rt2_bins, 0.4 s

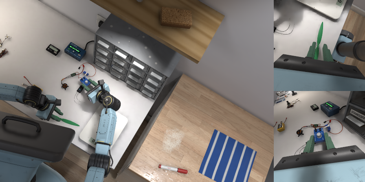R 574 101 38, 28 84 -47, 95 -31 2, 33. L 347 115 46, 11 -51 -85, -98 -21 -1, 24. Camera 31 -223 1479, 41 5 -91, 49 -85 17

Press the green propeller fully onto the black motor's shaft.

0 129 126 127 130 131 128 255 128 128 126 128 128 128 199
